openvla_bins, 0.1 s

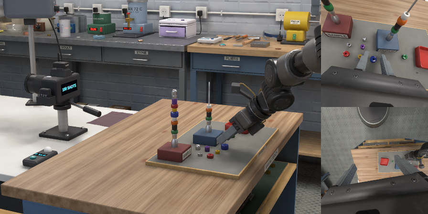R 463 -291 1605, 1 97 25, -25 25 -94, 110. L 183 86 1509, -59 59 56, 55 -22 80, 34. Camera 517, -1 -97 -25

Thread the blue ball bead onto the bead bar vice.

128 128 128 128 128 128 255 128 133 129 128 128 128 80
